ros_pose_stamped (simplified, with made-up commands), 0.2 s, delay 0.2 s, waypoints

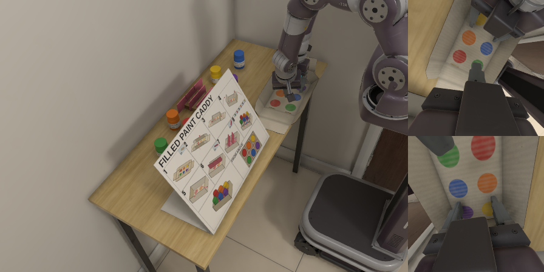R 409 -82 15, -1 12 -99, 100 7 0, 67. L 387 23 74, 4 -36 -93, -92 -38 10, 0. Base. Camera 59 952 969, 41 -51 -75, -84 -53 -10
right_pose: {position: {x: 0.4087, y: -0.0819, z: 0.0152}, orientation: {x: -0.683, y: -0.728, z: -0.039, w: 0.044}}
right_gripper: {position: 0.0671}
left_pose: {position: {x: 0.3873, y: 0.0232, z: 0.0742}, orientation: {x: 0.821, y: -0.541, z: 0.118, w: 0.142}}
left_gripper: {position: 0.0000}
base: {forward: 0.0000, left: 0.0000, turn_left: 0.000}

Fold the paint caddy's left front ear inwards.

right_pose: {position: {x: 0.4076, y: -0.0818, z: 0.0100}, orientation: {x: -0.684, y: -0.727, z: -0.036, w: 0.046}}
right_gripper: {position: 0.0678}
left_pose: {position: {x: 0.3559, y: 0.0448, z: 0.0792}, orientation: {x: 0.922, y: -0.361, z: 0.076, w: 0.116}}
left_gripper: {position: 0.0003}
base: {forward: 0.0003, left: -0.0004, turn_left: 0.001}
